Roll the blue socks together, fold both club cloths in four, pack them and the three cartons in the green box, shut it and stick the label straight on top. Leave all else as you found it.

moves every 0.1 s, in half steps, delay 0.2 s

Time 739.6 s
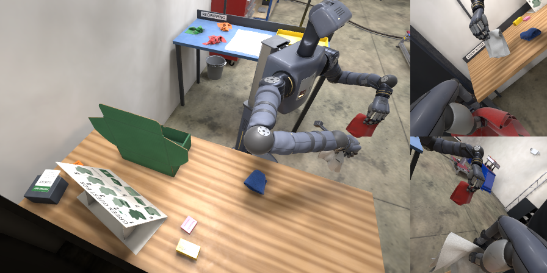C550 R658681390523597511587474543000t517536625i522552626m504551626r488547622l472549609e552627355 L722690449489596476539527588001t513464626i521449626m504447626r487452622l473451610e714685548

L499500498 B500500512
B498500504
L497498499 B494500500
B486500499
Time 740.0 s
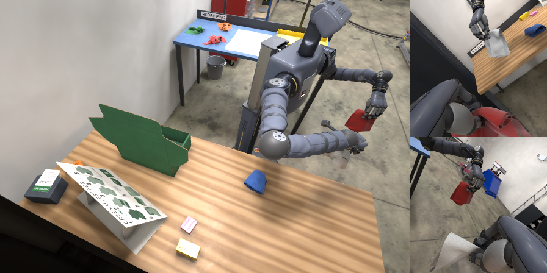C550 R663681393522597513584475548000t517536625i522552626m504551626r488547622l472549609e558627352 L724691455491596475534527590001t513464626i521449626m504447626r487452622l473451610e711685553

B476500499
B467500500
B460500500
B453500500
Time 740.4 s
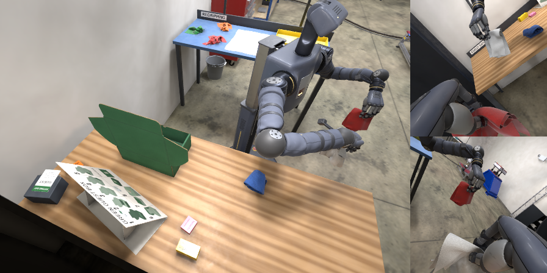C550 R658681398522597513584474547000t517536625i522552626m504551626r488547622l472549609e551627359 L719691460491596475534526590001t513464626i521449626m504447626r487452622l473451610e704685560

B446500500
B441500500
B437500500
B434500500
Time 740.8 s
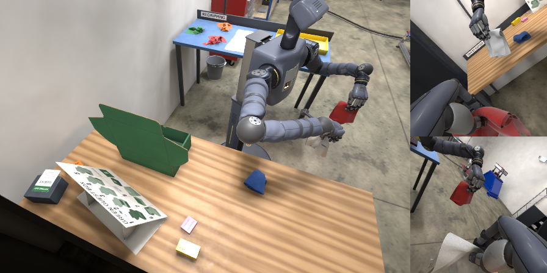C550 R642681414522597513584474548000t517536625i522552626m504551626r488547622l472549609e535627376 L703691476491596475534526590001t513464626i521449626m504447626r487452622l473451610e688685576

B432500500
B432500500
B433500501
B435500501
